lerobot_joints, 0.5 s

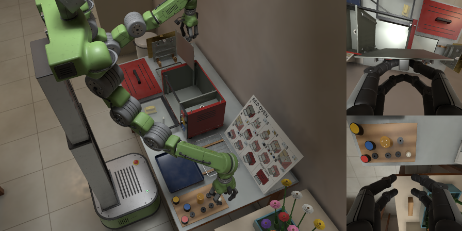R joints 51 24 23 55 136 119 88, 407 -632 176, 0 -11 -99, 100 0 0, 30, tips 18 -23 147, 18 23 147, -18 23 146, -18 -23 147. L joints -4 31 77 7 105 165 29, 597 160 441, -4 1 -100, -17 98 2, 13, tips 18 14 145, 18 -15 145, -18 -5 142, -18 5 142. Torso joints 830. Base. Camera 39 -1101 1442, 21 60 -77, 92 -38 -5
{"right_j1.pos": 51.4, "right_j2.pos": 23.8, "right_j3.pos": 22.5, "right_j4.pos": 54.6, "right_j5.pos": 135.9, "right_j6.pos": 118.6, "right_j7.pos": 87.7, "right_grip.pos": 24, "right_thumb_x.pos": 18.4, "right_thumb_y.pos": -23.2, "right_thumb_z.pos": 147.0, "right_index_x.pos": 18.4, "right_index_y.pos": 22.8, "right_index_z.pos": 146.6, "right_middle_x.pos": -18.4, "right_middle_y.pos": 22.7, "right_middle_z.pos": 146.5, "right_ring_x.pos": -18.4, "right_ring_y.pos": -22.8, "right_ring_z.pos": 146.6, "left_j1.pos": -4.2, "left_j2.pos": 31.4, "left_j3.pos": 77.2, "left_j4.pos": 7.5, "left_j5.pos": 104.5, "left_j6.pos": 165.0, "left_j7.pos": 28.8, "left_grip.pos": 10, "left_thumb_x.pos": 18.1, "left_thumb_y.pos": 13.7, "left_thumb_z.pos": 144.9, "left_index_x.pos": 18.4, "left_index_y.pos": -15.3, "left_index_z.pos": 145.0, "left_middle_x.pos": -18.4, "left_middle_y.pos": -4.8, "left_middle_z.pos": 141.6, "left_ring_x.pos": -18.4, "left_ring_y.pos": 4.7, "left_ring_z.pos": 141.6, "t1.pos": 830.2, "forward.pos": 0.0, "left.pos": 0.0, "turn_left.pos": 0.0}

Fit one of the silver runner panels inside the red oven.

{"right_j1.pos": 51.4, "right_j2.pos": 23.7, "right_j3.pos": 22.7, "right_j4.pos": 54.8, "right_j5.pos": 135.9, "right_j6.pos": 118.8, "right_j7.pos": 87.7, "right_grip.pos": 24, "right_thumb_x.pos": 18.4, "right_thumb_y.pos": -23.5, "right_thumb_z.pos": 146.1, "right_index_x.pos": 18.4, "right_index_y.pos": 23.0, "right_index_z.pos": 146.7, "right_middle_x.pos": -18.4, "right_middle_y.pos": 21.9, "right_middle_z.pos": 146.6, "right_ring_x.pos": -18.4, "right_ring_y.pos": -23.0, "right_ring_z.pos": 146.7, "left_j1.pos": -16.6, "left_j2.pos": 30.9, "left_j3.pos": 76.3, "left_j4.pos": 8.9, "left_j5.pos": 109.6, "left_j6.pos": 165.9, "left_j7.pos": 97.5, "left_grip.pos": 0, "left_thumb_x.pos": 18.2, "left_thumb_y.pos": -15.8, "left_thumb_z.pos": 128.2, "left_index_x.pos": 18.4, "left_index_y.pos": 25.1, "left_index_z.pos": 118.8, "left_middle_x.pos": -18.4, "left_middle_y.pos": 25.1, "left_middle_z.pos": 121.1, "left_ring_x.pos": -18.4, "left_ring_y.pos": -25.2, "left_ring_z.pos": 121.1, "t1.pos": 830.3, "forward.pos": 0.2, "left.pos": 0.1, "turn_left.pos": 0.0}
